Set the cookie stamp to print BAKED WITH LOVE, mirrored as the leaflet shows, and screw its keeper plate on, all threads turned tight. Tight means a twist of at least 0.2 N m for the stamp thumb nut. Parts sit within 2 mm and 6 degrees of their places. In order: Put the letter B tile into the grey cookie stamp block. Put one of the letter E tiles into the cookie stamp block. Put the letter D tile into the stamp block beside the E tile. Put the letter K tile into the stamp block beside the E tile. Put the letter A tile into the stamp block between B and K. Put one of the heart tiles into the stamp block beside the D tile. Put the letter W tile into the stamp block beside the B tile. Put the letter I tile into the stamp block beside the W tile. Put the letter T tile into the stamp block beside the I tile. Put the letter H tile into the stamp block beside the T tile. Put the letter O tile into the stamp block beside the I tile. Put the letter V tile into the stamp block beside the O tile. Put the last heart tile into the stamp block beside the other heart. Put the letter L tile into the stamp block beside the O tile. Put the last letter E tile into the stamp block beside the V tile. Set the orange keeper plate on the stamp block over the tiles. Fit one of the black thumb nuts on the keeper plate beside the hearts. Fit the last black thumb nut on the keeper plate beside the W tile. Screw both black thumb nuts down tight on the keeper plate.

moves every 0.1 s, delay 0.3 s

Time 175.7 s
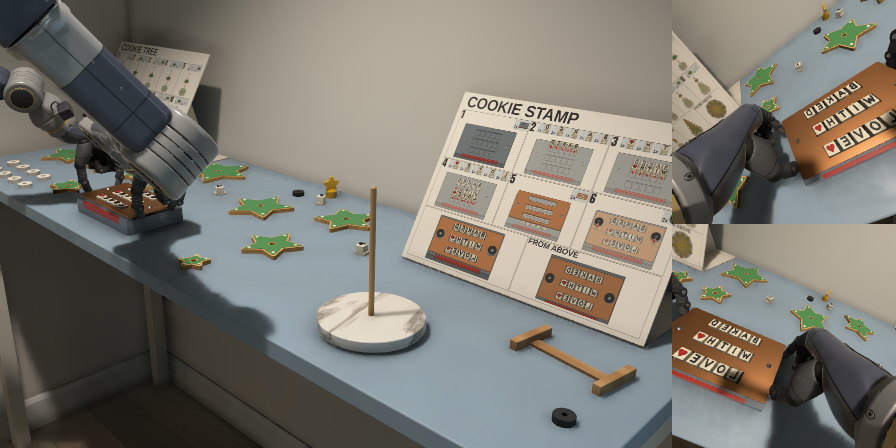C520 R413607570479594526573498569031t515516624i515580626m506543574r490540566l478539560e444554470 L377606607508600494428502431032t514485625i515420626m506456574r490460566l478461560e279537575

R497502499 L501502496t507499499
R498502498 L501502497
R499502497t507499500i500499499 L500502498
R500501496t506498500 L499501499t505499500
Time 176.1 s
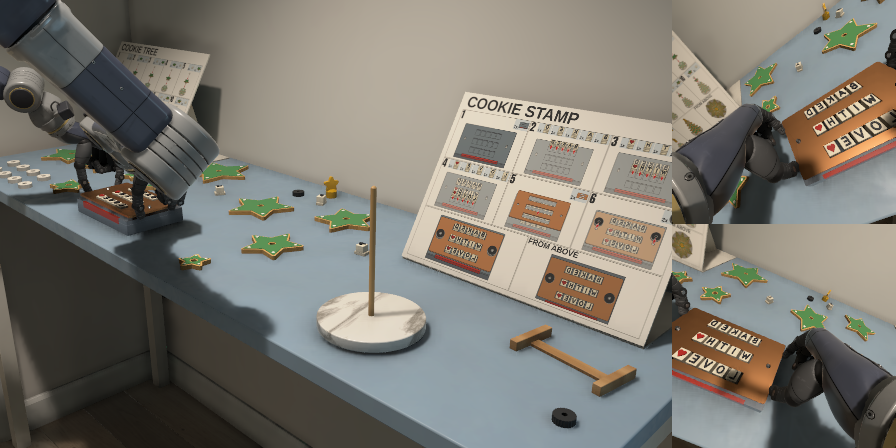C520 R413607570478594526573498569031t515515625i515579626m506543574r490540566l478539560e444554469 L377606607508600494428502431032t515486624i515421625m506456574r490460566l478461560e279536575

R501500495i499500500 L498499500
R501495496t503498500 L497495501t503499501i499500501
R502489496t501498499i500501500 L497489501t502500501i499499501
R502482496t498499500 L498481501t499500501i499499500
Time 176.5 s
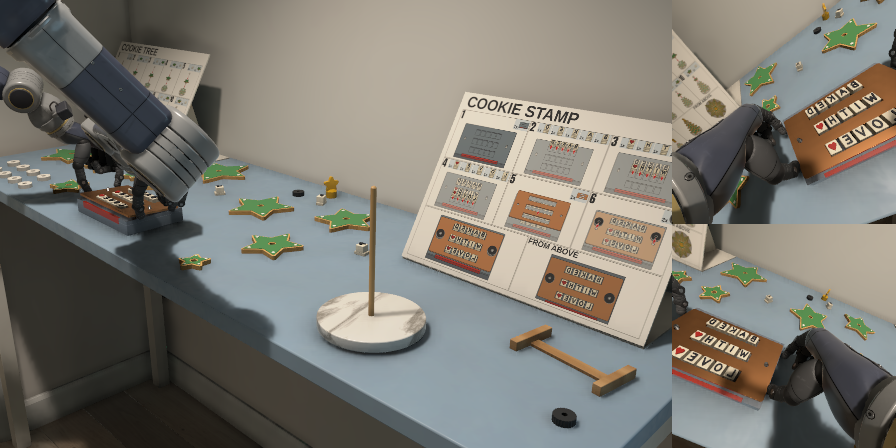C520 R414607569478594526572498569032t519514625i515578625m506543574r490540566l478539560e444555468 L376607608508599493427501431031t518485624i517422625m506456574r490460566l478461560e279535575

R501478497t495501500 L499478500t496501500
R501485498t495501500 L499485499t495500500
hold
hold
